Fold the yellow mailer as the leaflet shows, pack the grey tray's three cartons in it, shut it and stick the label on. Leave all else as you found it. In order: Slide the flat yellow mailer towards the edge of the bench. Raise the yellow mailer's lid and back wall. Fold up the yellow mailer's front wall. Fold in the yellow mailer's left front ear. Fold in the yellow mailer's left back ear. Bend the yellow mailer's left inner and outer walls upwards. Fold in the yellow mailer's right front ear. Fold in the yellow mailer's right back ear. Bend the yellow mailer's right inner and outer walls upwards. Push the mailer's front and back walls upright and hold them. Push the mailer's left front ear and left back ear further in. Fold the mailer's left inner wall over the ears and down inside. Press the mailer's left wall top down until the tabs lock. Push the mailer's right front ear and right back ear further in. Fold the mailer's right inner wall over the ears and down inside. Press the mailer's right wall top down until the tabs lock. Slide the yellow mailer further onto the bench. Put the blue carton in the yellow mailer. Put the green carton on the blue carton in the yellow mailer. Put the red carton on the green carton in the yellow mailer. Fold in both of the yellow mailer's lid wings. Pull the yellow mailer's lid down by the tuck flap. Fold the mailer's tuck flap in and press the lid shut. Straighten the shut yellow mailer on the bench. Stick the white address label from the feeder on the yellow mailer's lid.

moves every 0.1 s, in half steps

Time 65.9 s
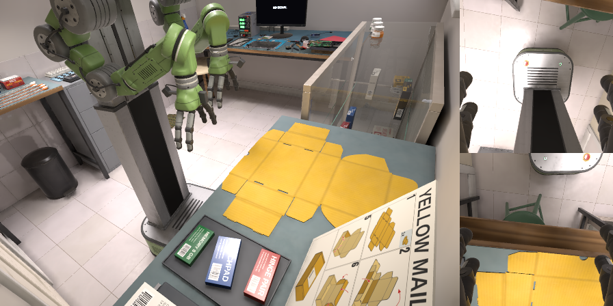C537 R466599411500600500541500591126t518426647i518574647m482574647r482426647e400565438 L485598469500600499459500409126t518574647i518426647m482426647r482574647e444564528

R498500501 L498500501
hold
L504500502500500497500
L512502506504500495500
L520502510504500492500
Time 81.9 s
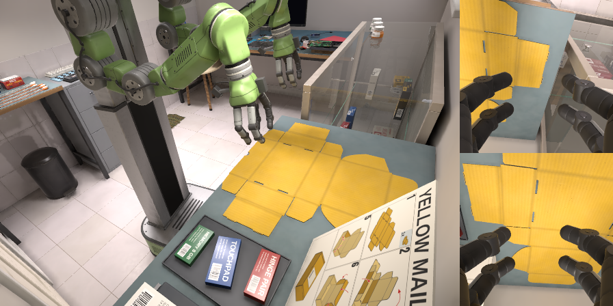C537 R511588387524597489541500591050t518467647i518533647m482533647r482467647e433563422 L546588465523597489541500591050t518533647i518467647m482467647r482533647e471556510

L498496501
hold
hold
hold
R497502502 L498502501
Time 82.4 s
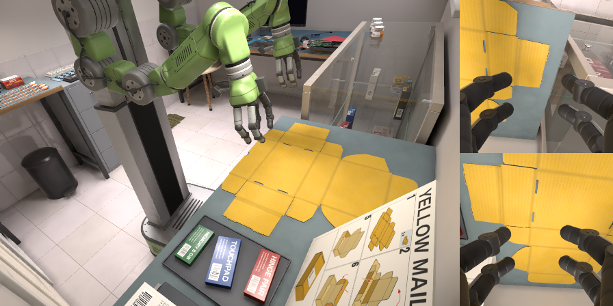C537 R511587387524597489541500591050t518467647i518533647m482533647r482467647e434563422 L546587465523597489541500591050t518533647i518467647m482467647r482533647e471556510

R497512502e500512500 L498514501e502520499
R498526501e502526499 L498526501e502534499
R498532501e503532498 L497532502e502536499
R500520500e502520499 L498520501e498520501
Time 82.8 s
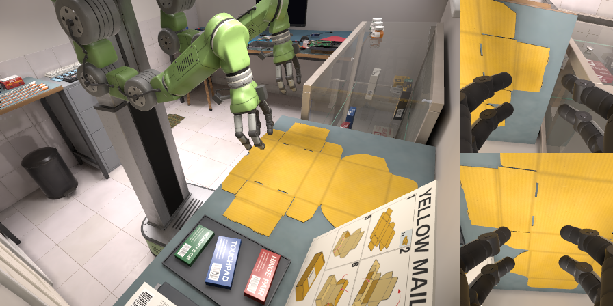C537 R511593387524597489541500591050t518467647i518533647m482533647r482467647e433567422 L546593465523597489541500591050t518533647i518467647m482467647r482533647e471561510

R498506501e500506500 Le498506501
Re502498499
hold
hold
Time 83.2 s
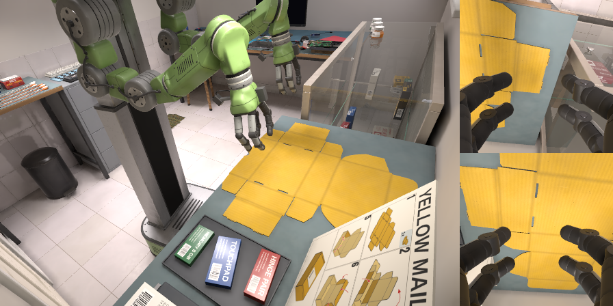C537 R510593387524597489541500591050t518467647i518533647m482533647r482467647e433568422 L546593465523597489541500591050t518533647i518467647m482467647r482533647e471562510

hold
B497500496
B486500483
B471499465
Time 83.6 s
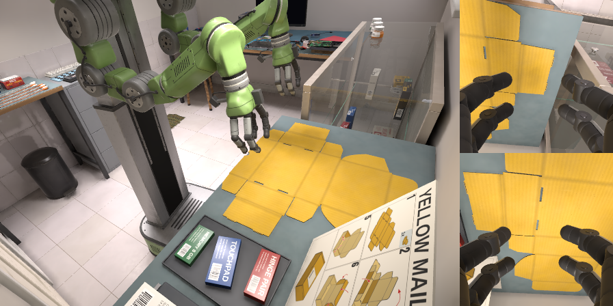C537 R506594385522597489544500590050t518467647i518533647m482533647r482467647e430568423 L544594462522597489544500590050t518533647i518467647m482467647r482533647e469562510

B462499454
B462499454
B472500466
B487500485
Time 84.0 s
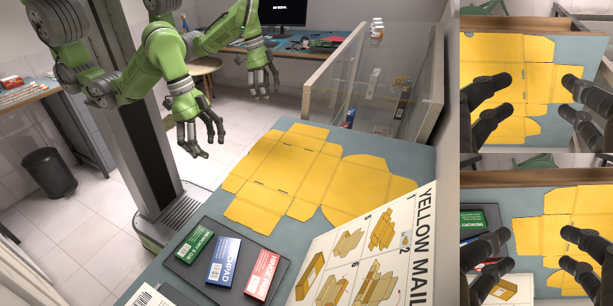C537 R475592381523596486554499584050t518467647i518533647m482533647r482467647e408568427 L522591453523596486555500584050t518533647i518467647m482467647r482533647e458562508

hold
hold
hold
hold
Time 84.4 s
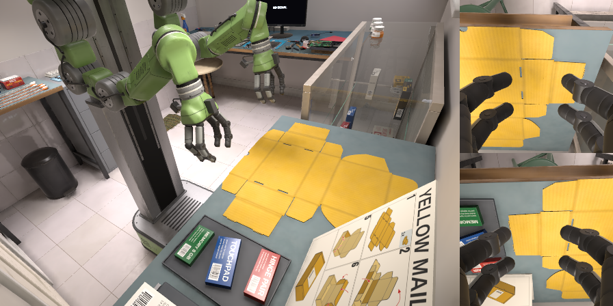C537 R482594380521597486554500584050t518467647i518533647m482533647r482467647e408568427 L528595452521597486554500584050t518533647i518467647m482467647r482533647e458562508

hold
hold
hold
L504502499500500500500
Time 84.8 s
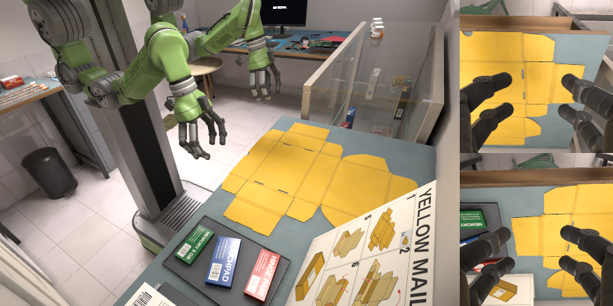C537 R478593381522596486554500584050t518467647i518533647m482533647r482467647e408568427 L525593453522597486554500584050t518533647i518467647m482467647r482533647e458562508

hold
hold
R515510493498502494500e500498500 L517510492495498496500e511518494
R545526480496504485500 L544526479489496489500
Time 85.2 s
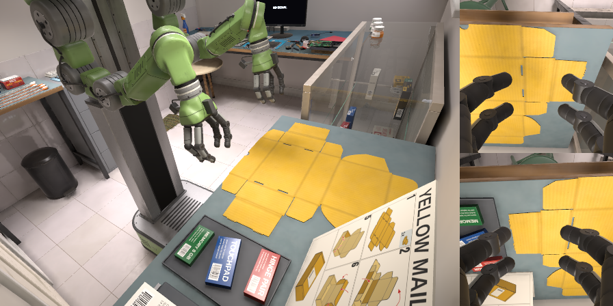C537 R482595379524596485555499584050t518467647i518533647m482533647r482467647e408568427 L529595451523596484553501585050t518533647i518467647m482467647r482533647e459563508

R568538471494504479500 L566540467483496485500
R580542464492504476500 L576544462482496483500
R580546464490504477500 L580546459482496483500
R579546465492504476500 L576544462482496483500
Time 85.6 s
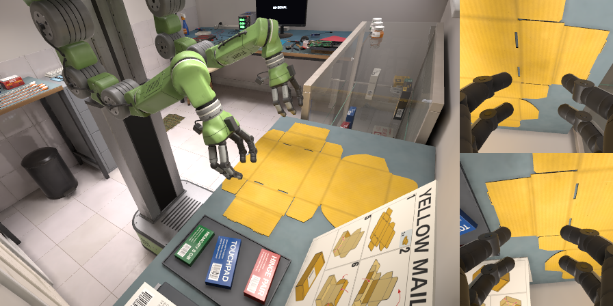C537 R499605371538590480557494582050t518467647i518533647m482533647r482467647e413573424 L545605443534591474551506586050t518533647i518467647m482467647r482533647e465570504

R577544466492504476500 L575544463481496482500
R576542467492506476500 L573542464481494482500
R577542466492506476500 L573542464481494482500
R577544466492504476500 L575544463481494482500
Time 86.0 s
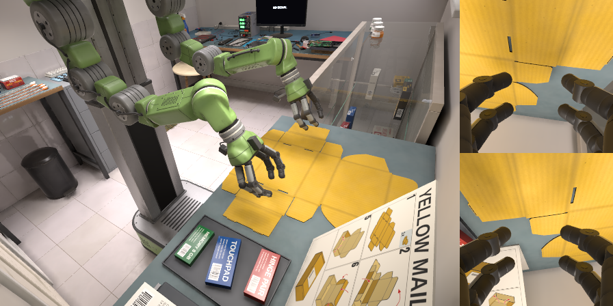C537 R516614364551582474559489580050t518467647i518533647m482533647r482467647e419577421 L562614435545582465549511587050t518533647i518467647m482467647r482533647e471575502

R579546465492504476500 L575546460481496482500
R579546465491506474500 L575544460482496483500
R556532475493504480500 L555532473486496485500
R524512492 L524512489
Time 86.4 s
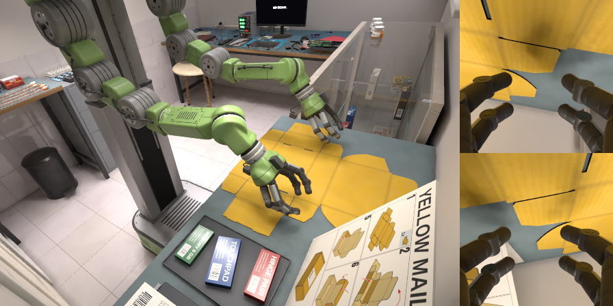C537 R531622357560574469559485579050t518467647i518533647m482533647r482467647e426578417 L576622427553574458548515587050t518533647i518467647m482467647r482533647e478576498

R503498500
hold
hold
L500500500
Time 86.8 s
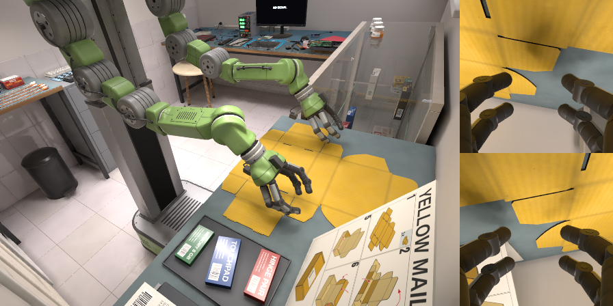C537 R531622358561573469559485579050t518467647i518533647m482533647r482467647e426578417 L575622427554573458548515587050t518533647i518467647m482467647r482533647e478577498

hold
R502502499
hold
R496498501
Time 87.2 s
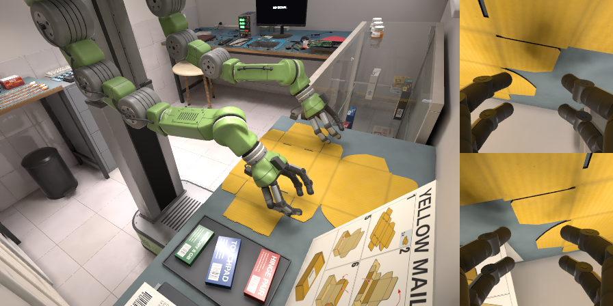C537 R531622357561573469559485579050t518467647i518533647m482533647r482467647e427578417 L576622427554573458548515587050t518533647i518467647m482467647r482533647e478577498

hold
hold
R500512500 L498512501
R500528500 L500528500
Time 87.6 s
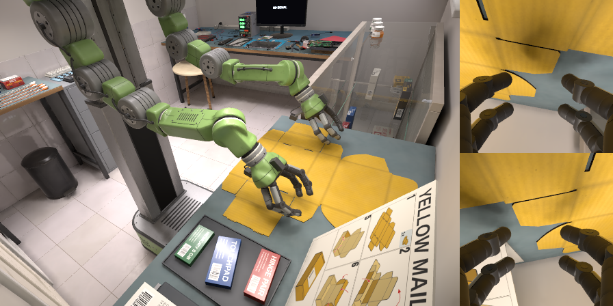C537 R531624357561573469559485579050t518467647i518533647m482533647r482467647e426578417 L576624427554573458548515587050t518533647i518467647m482467647r482533647e478577498

R500536500 L500536500
R498532501 L498532501
R492518506 L492520506
R483512513 L481512512
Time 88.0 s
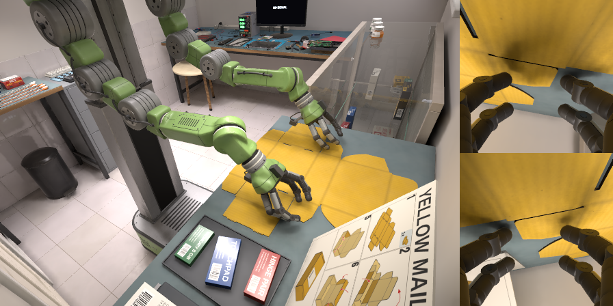C537 R531628357561572468559485580049t517468647i518533647m482533647r482467647e426579417 L575628428555572458548515587049t517532646i518467647m482467647r482533647e478578498

R469510519 L468510517501500504500
R455510524504500502500e465530520 L454510522t501502500e484508509
R446510529505502504500e476520511 L448510527502500506500e461522525
R443510528506502505500t502497500e460522523 L445510530502500506500t502503500
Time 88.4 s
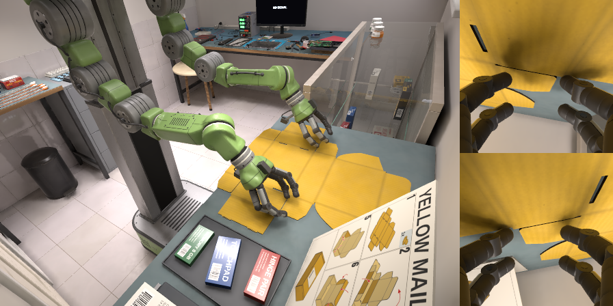C537 R522628362560574469559485579048t517469646i518533647m482533647r482467647e420584421 L567628432553574458548515587048t517531646i518467647m482467647r482533647e471581502

R442510529e457526523 L445510530500500507500
R443510528505500504500t502496501 L446510529500500507500t502504501
R445510527506500505500t502495501 L446510529502500506500
R448510527 L448512527502500506500
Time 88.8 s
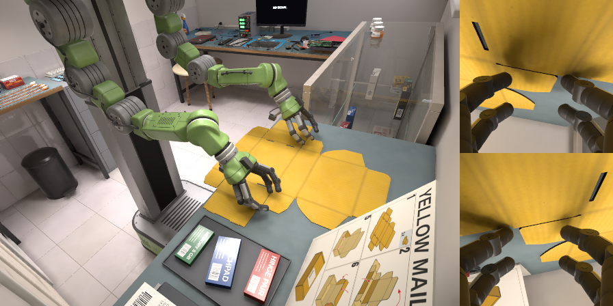C537 R512628367559575471559484579048t518469646i518533647m482533647r482467647e411588426 L557628437551575458548515586049t518532646i518467647m482467647r482533647e463585507

R456512521504502505500t502494501 L459512522500500507500
R470508513t501500501i500497500m500497500r500503500 L468506517502500506500t502504501
R488486504t500503500i500494499m500494499r500506499 L473478513505500504500
R502460496506500501500t500512497i500481495m500481495r500519495 L467448513507502500500
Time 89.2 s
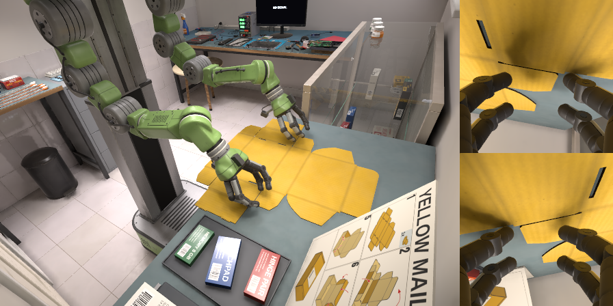C537 R507627369557577472560484578043t519471646i518529646m482529646r482471646e406589429 L550625440549577460548514587052t520535647i518467647m482467647r482533647e458586511

R512444486510498493500t500522493i500469489m500469489r500531489 L443446524509506496500t500501500
R513448477516494488500t500498501i500503501m500503501r500497501 L412472540512508493500t499498500
R513462470524490479500 L396488545517508492500t499497499
R514470466531488471500 L392494537515508493500
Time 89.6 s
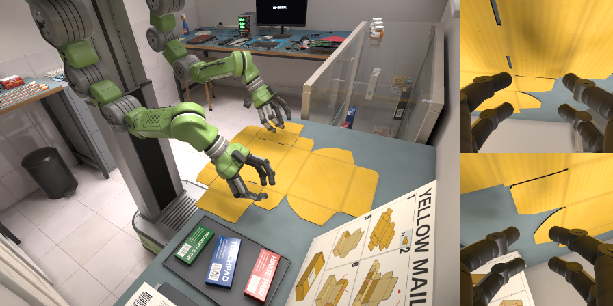C537 R511617364567573485553467578035t519473646i518524646m482524646r482476646e410585423 L532619448551578465553503585051t519534647i518467647m482467647r482533647e445586519

R518478461536486468500 L393502511509506496500
R520480457537486469500 L393510489
R520480457536486468500 L392514474
R520480460536486468500 L391516470
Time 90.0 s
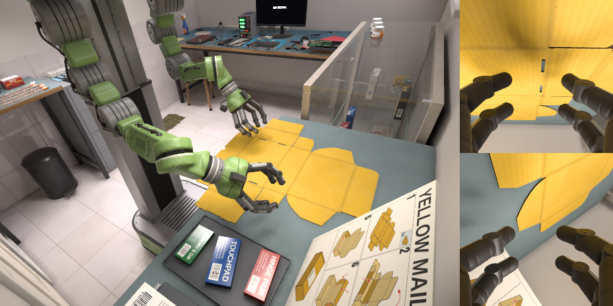C537 R516613356582556511534436569042t519471647i518529646m482529646r482471646e413581410 L510622445552579466554500584050t519533646i518467647m482467647r482533647e435586528

R518480461536486468500 L390516471
R516478462534486469500 L397514473
R514482469528488474500 L435508484
R513484475523492480500 L476502495
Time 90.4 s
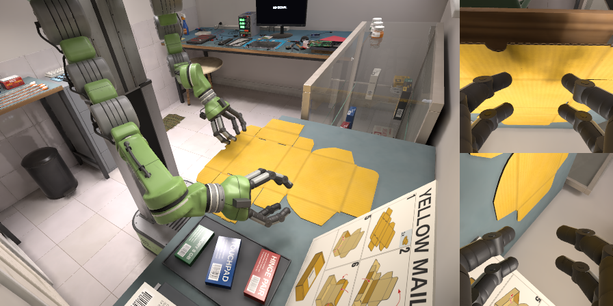C537 R520608349590533529513417554042t519471647i518529646m482529646r482471646e419573394 L493624440552579466554500584050t519533646i518467647m482467647r482533647e434586533

R514488479519492483500
R510488487515494486500
R504490495
R498496501502500499500
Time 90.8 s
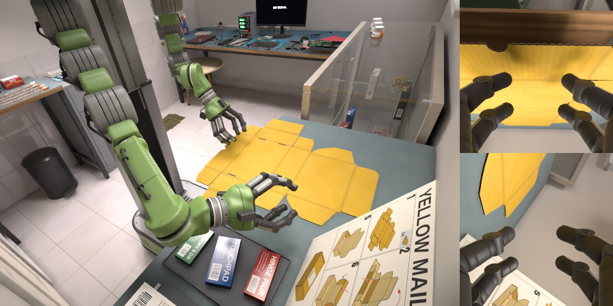C537 R522607346591523535505412547042t519471647i518529646m482529646r482471646e424562383 L493624440552579466555500584050t519533646i518467647m482467647r482533647e434586533

L497498502
hold
R498496504
hold
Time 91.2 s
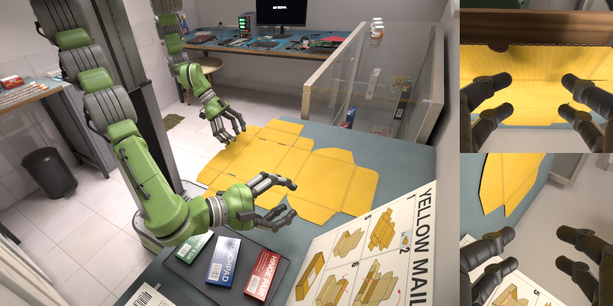C537 R521606346591523535505412547042t519471647i518529646m482529646r482471646e424561383 L493624440552579466555500584050t519533646i518467647m482467647r482533647e434586533

hold
R502498503 L503524500500498500500
R505496504 L506546501
R505494504500498500500 L506552501500498500500
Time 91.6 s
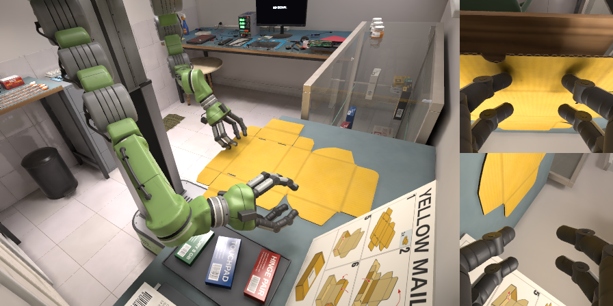C537 R522606346591523535505412547042t519471647i518529646m482529646r482471646e425560382 L494630440552579467554500584050t519533646i518467647m482467647r482533647e434587533

R504494505 L501546502
R504494505 L503542500
R504498509e500508507 L504538499
R516498531500498497500e496544531 L503524500
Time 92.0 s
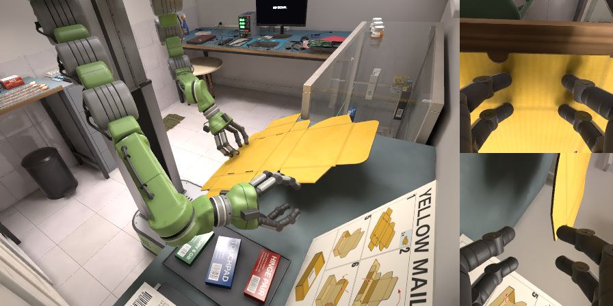C537 R524606347591523536504412547042t519471647i518529646m482529646r482471646e426558381 L495639439552579467553500585050t519533646i518467646m482467647r482533647e434589532

R528500557504496495500e498562547 L501508502
R539498571504496492500
R546496576504496489500
R543500576504496492500
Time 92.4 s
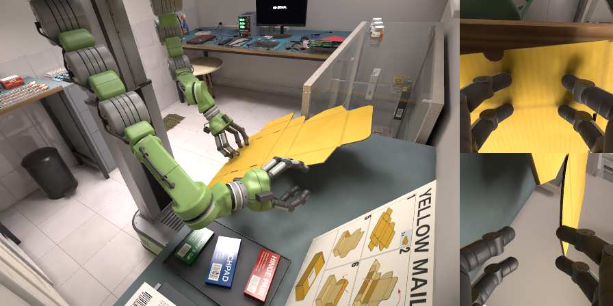C537 R532606361590517539498410544042t519471647i518528646m482529646r482471646e427569391 L495639439552579467554500584050t519533646i518467646m482467647r482533647e434589532

R537500565
R525498546 L500492503t500505500i500495500m500495500r500505500
R511496524 L495472504t500511500i500489500m500490500r500511500
L495454504t499517500i500481500m500485500r500515500
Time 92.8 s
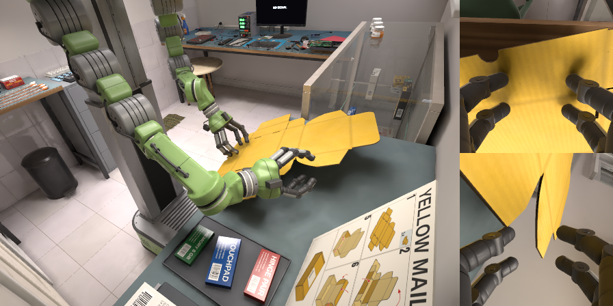C537 R537606369590516540497410544042t519471647i518529646m482529646r482471646e428574397 L494636440552579467554500584063t519540646i518461647m482461647r482539647e434589532

L503444500t499520500i500475499m500482500r500518500
L522448499499500498500t499520499i500476498m500486500r500514500
L549452495496500491500t500515499i500483498
L572456492492500486500t500506500i500499500
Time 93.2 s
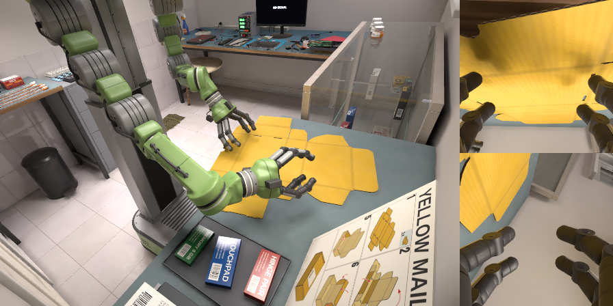C537 R537606369590516540497410544042t519471647i518529646m482529646r482471646e428574397 L501625439555576465554500584111t518562646i518435645m482445647r482555647e434587531

L585460493491500484500t501497501i500507501
L589474495488500481500t500494501
L589500498482498473500t500495501i500505501m500499500
L575522503482498473500t500497500
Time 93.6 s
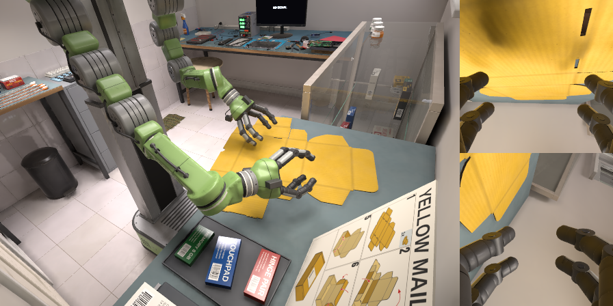C537 R537606369590516540497410544042t519471647i518529646m482529646r482471646e428574397 L521622437565563459553500585097t518557647i518443646m482445647r482555647e436589527

L541532504489500483500
R496498505496500495500 L511530501
R492498506490498487500 L500530500
R490498507485494481500 L498530501
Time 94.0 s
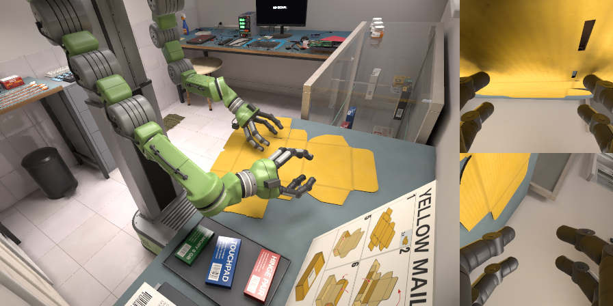C537 R536606369591513540491413548042t519471647i518529646m482529646r482471646e428575397 L524628437568559457553500585096t518556647i518444647m482444647r482555647e436592527

R490496507483494478500 L498532501
R492496509482494476500 L498532501
R492500509483492478500 L501534502
R496498505485494481500e534432462
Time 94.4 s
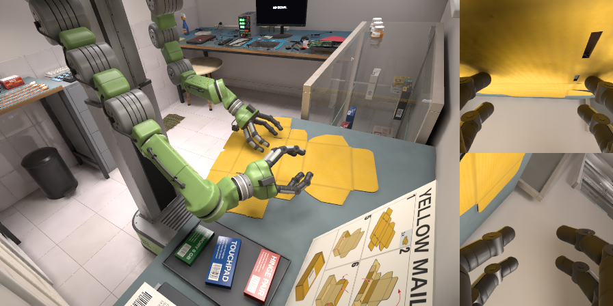C537 R534605371590502544474422557042t519471647i518529646m482529646r482471646e430570394 L524628437569557456553502585096t517557646i518445646m482444647r482555647e436592527

Re525444471
Lt502497501i500498501
hold
Lt503497501i500497501
